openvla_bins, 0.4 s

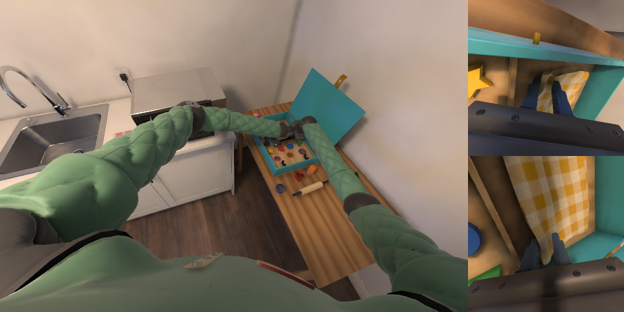R 375 -146 1147, -15 14 98, -26 -96 10, 22. L 212 -105 1117, -15 14 98, -27 -96 9, 22. Base. Camera 871, 0 -60 -80

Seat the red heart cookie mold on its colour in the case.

134 124 90 120 130 126 61 134 124 90 119 131 126 63 128 128 128
